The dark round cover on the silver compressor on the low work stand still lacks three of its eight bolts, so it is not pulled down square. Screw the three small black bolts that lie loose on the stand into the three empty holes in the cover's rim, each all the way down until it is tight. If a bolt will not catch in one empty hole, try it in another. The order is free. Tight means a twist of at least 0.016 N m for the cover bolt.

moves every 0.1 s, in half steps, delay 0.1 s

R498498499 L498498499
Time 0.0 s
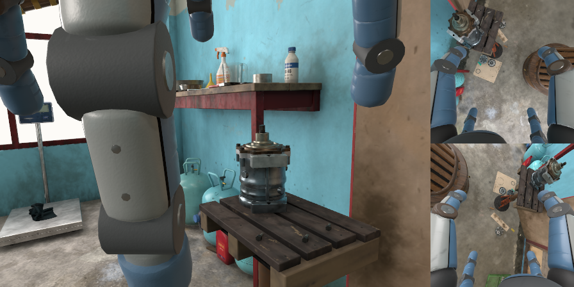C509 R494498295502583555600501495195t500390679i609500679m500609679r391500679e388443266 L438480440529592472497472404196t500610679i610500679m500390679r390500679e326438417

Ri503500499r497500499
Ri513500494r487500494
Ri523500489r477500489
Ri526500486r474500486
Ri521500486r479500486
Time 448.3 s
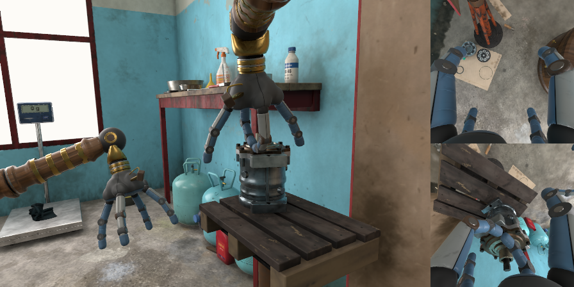C509 R520529413506597522478480595001t500487663i616500677m501508661r384500677e504464294 L438592440529592472497472404196t500610679i610500679m500390679r390500679e326552417

Rt500498499m500505501
Rt500497500m500504501
Rt500498500i509500496m499504500r491500496
Rt500499500i519500490m499502500r483500491
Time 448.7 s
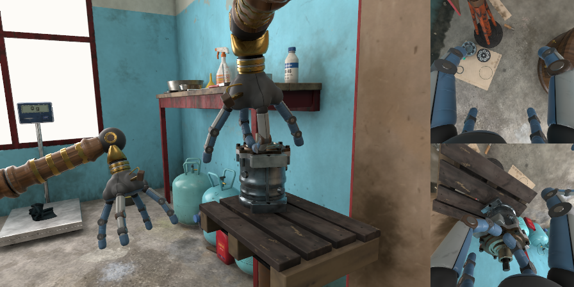C509 R520529413506597522478480595010t500484663i616500677m502514663r384500677e504464294 L438592441529592472497472404196t500610679i610500679m500390679r390500679e326552417

Rt500501499i520500488m499501499r483500490
Ri516500489r486500491
R500496497i513500490m499500500r488500491
R500492497i509500493m499500500r490500492
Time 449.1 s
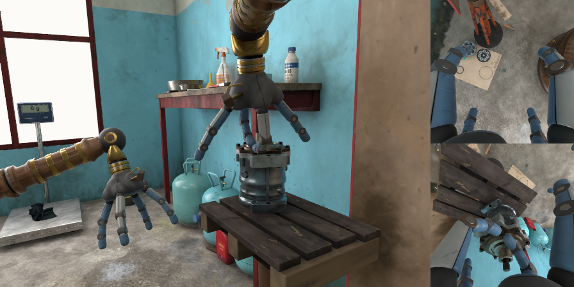C509 R520529413506597522478480595012t500484663i636500665m501516663r366500667e504464294 L438592441529592472497472404196t500610679i610500679m500390679r390500679e326552417

R500482500
R499470502498500499500i502500498r495500496
R497458513494502498500i501500499r495500496
R494452529487504497500i501500499
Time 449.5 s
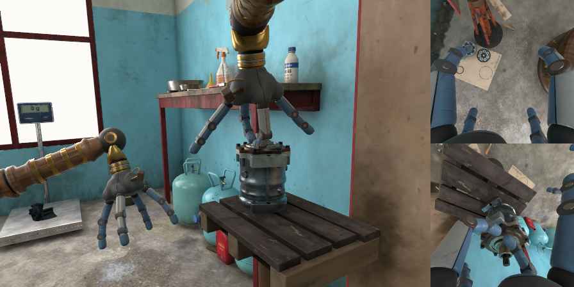C509 R521527413506597522478480595012t500484663i645500659m500516663r358500661e504462294 L438592440529592472497472404196t500610679i610500679m500390679r390500679e326552417

R491458548477504494500e484444604
R490466568469504490500r498500498e466438644
R490478575468506489500e449450658
R488494573469506490500e434468651
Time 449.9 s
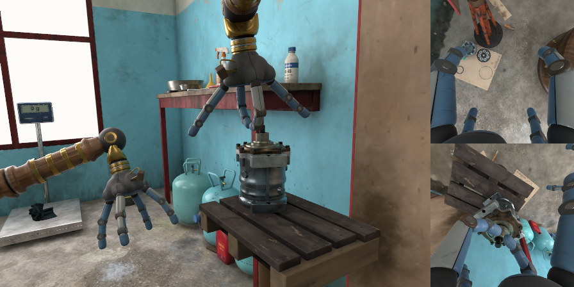C509 R520517423511599506480496598012t500484663i645500658m500516663r356500659e501451315 L438592440529592472497472404196t500610679i610500679m500390679r390500679e326552417

R492506566472506490500 Le502498501
R494516557475504489500
R493522546479504490500
R494530529487502494500
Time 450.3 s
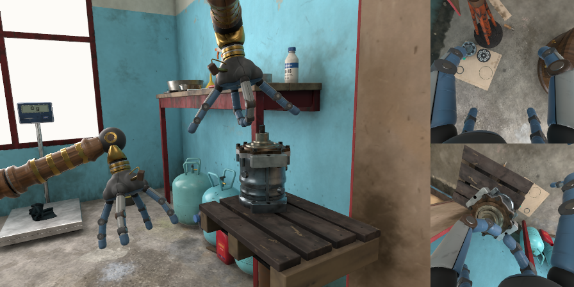C509 R518518437516597484485518597012t500484663i645500658m500516663r356500659e485445346 L438592441529591472497472404196t500610679i610500679m500390679r390500679e326551417

R497526513494500495500
R500520500497500495500
R500514497
hold
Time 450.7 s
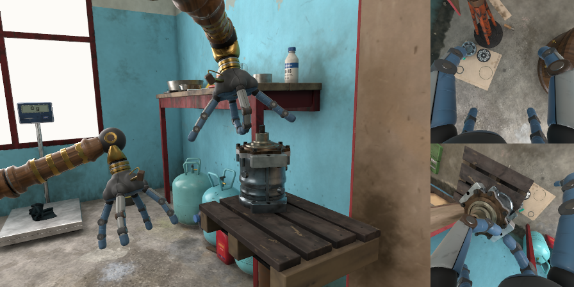C509 R517523441518596477487526596012t500484663i645500658m500516663r356500659e475449357 L438592441529592472497472404196t500610679i610500679m500390679r390500679e326551417

hold
hold
hold
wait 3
R500498494
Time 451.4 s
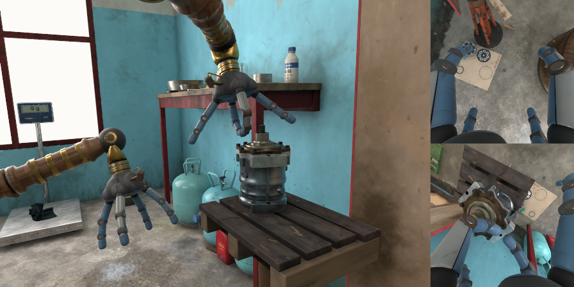C509 R518524441519595477487526596012t500484663i645500658m500516663r356500659e475449357 L438592441529591472497472404196t500610679i610500679m500390679r390500679e326551417

hold
hold
hold
R498500499
R500506497
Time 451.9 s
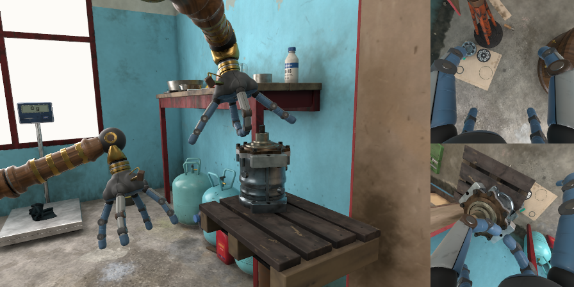C509 R518524441519595477487526596012t500484663i645500658m500516663r356500659e475449357 L438592441529591472497472404196t500610679i610500679m500390679r390500679e326551417

R500508494
R500508494502500501500
R501508496
R500510497
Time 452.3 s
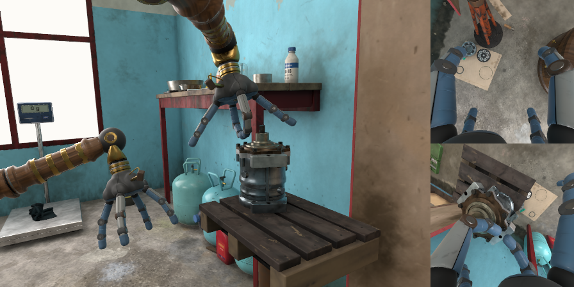C509 R518526441519595477487526596012t500484663i645500658m500516663r356500659e476450356 L438592441529591472497472404196t500610679i610500679m500390679r390500679e326551417

R500508497
R500506497
R498506496
R497504497
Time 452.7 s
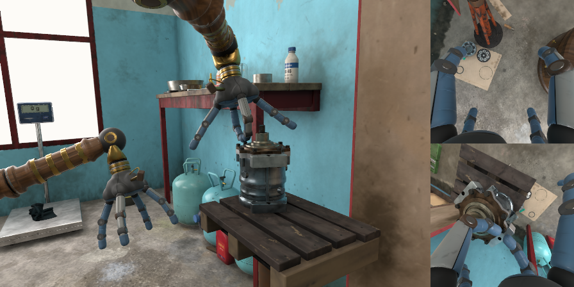C509 R518529441519596477486525596012t500484663i645500658m500516663r356500659e475452356 L438592441529591472497472404196t500610679i610500679m500390679r390500679e326551417

hold
hold
Rt500501500m500499500r498500498
Rt500505500m500495500
hold
